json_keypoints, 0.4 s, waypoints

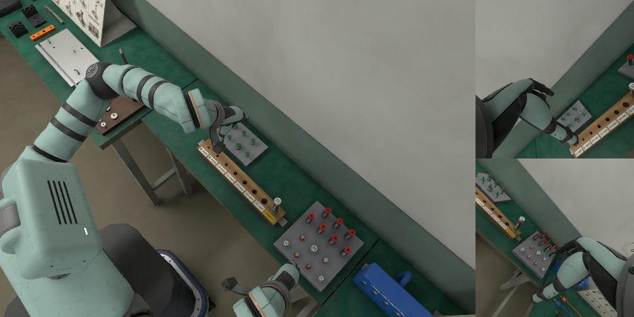R 374 -327 1058, 0 0 -100, 100 0 0, 57, tips 13 -8 104, 13 86 104, 5 37 62. L 535 0 1126, 0 0 -100, -100 0 0, 57, tips 13 8 104, 13 -86 104, 5 -37 63. Base. Camera 245 -327 1836, 31 33 -89, 72 -69 0
{"right": {"points": [374.8, -327.3, 1178.1, 335.9, -327.0, 1058.3, 412.8, -327.0, 1058.0], "thumb": [12.8, -8.1, 103.7], "index": [13.0, 86.1, 104.5], "middle": [4.9, 36.7, 62.5]}, "left": {"points": [534.8, -0.6, 1245.8, 496.4, -0.3, 1125.8, 573.2, -0.2, 1125.8], "thumb": [12.8, 8.1, 103.7], "index": [13.0, -85.9, 104.5], "middle": [4.8, -36.7, 63.0]}, "base": [0.0, 0.0, 0.000]}

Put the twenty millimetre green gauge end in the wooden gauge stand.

{"right": {"points": [444.7, -349.7, 1139.6, 421.0, -349.6, 1019.7, 468.0, -349.6, 1019.6], "thumb": [12.9, 13.1, 104.6], "index": [13.0, 64.4, 105.3], "middle": [4.9, 36.7, 62.2]}, "left": {"points": [565.2, 25.0, 1177.0, 541.6, 25.1, 1057.1, 588.2, 25.1, 1057.0], "thumb": [12.9, -13.0, 104.6], "index": [13.0, -64.3, 105.2], "middle": [4.8, -36.7, 62.9]}, "base": [-0.1, 0.1, 0.000]}
